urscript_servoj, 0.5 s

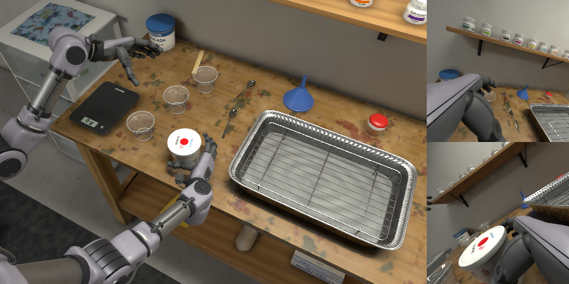R joints 18 -6 56 89 -39 -31, 581 10 918, 17 94 -30, 98 -13 14, 96, tips 15 -26 117, 27 119 116, 5 120 117, -17 120 114, -42 113 95. L joints 16 -2 112 18 -71 45, 599 172 1148, 31 -70 -64, -91 -41 0, 96, tips 15 23 117, 27 -116 118, 5 -117 119, -17 -117 116, -42 -112 96. Torso joints 695. Base. Camera 185 -487 1811, 43 41 -80, 70 -72 0
servoj([0.3157, -0.1029, 0.9790, 1.5519, -0.6784, -0.5363]) # right
rq_move(0) # right
set_thumb([0.015, -0.026, 0.117]) # right
set_index([0.027, 0.119, 0.116]) # right
set_middle([0.005, 0.120, 0.117]) # right
set_ring([-0.017, 0.120, 0.114]) # right
set_little([-0.042, 0.113, 0.095]) # right
servoj([0.2765, -0.0307, 1.9488, 0.3108, -1.2453, 0.7791]) # left
rq_move(0) # left
set_thumb([0.015, 0.023, 0.117]) # left
set_index([0.027, -0.116, 0.118]) # left
set_middle([0.005, -0.117, 0.119]) # left
set_ring([-0.017, -0.117, 0.116]) # left
set_little([-0.042, -0.112, 0.096]) # left
set_torso([0.695])
set_base([0.000, 0.000, 0.0000])

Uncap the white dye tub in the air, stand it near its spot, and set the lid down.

servoj([0.3488, -0.1136, 0.8992, 1.5994, -0.6696, -0.6090]) # right
set_index([0.027, 0.119, 0.117]) # right
set_little([-0.042, 0.115, 0.094]) # right
servoj([0.2766, -0.0299, 1.9490, 0.3122, -1.2459, 0.7793]) # left
set_index([0.027, -0.117, 0.118]) # left
set_base([0.000, 0.000, 0.0001])
